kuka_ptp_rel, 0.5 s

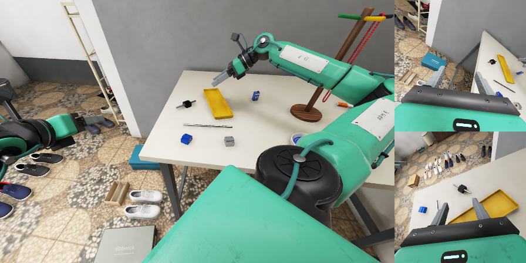R joints 79 109 -68 107 -48 61 -33, 451 -562 129, 60 49 -63, 49 -85 -19, 60. L joints 64 17 -52 114 -131 71 49, 577 -98 116, 50 -71 -50, -63 -69 35, 75. Torso joints 407. Camera 108 -64 403, 49 -54 -69, -74 -67 0

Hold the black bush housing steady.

R: PTP_REL {A1 1.16, A2 -11.86, A3 1.82, A4 -16.34, A5 4.13, A6 16.17, A7 -20.30}
L: PTP_REL {A1 0.66, A2 -12.40, A3 -6.96, A4 -8.07, A5 -10.27, A6 -6.78, A7 -2.84}
